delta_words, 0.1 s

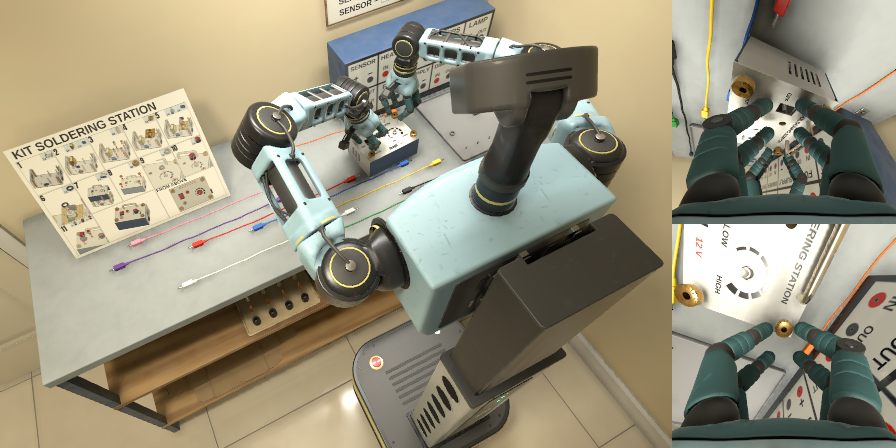R 130 877 946, -5 100 1, -81 -5 59, 21, tips 18 -19 131, 19 19 131, -19 18 131, -19 -18 131. L 41 871 838, 21 93 30, -82 0 57, 22, tips 19 19 131, 19 -19 131, -19 -19 131, -19 19 131. Base. Camera 963, -4 84 54, 100 5 0

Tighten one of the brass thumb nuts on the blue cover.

R left 1 down 2 away 2 ccw 3 close 1t500500500i500500500m500501500r500500500 L left 2 down 14 away 1 tipaway 0 open 9t501504502i500496503m500500500r500500500 B500500500
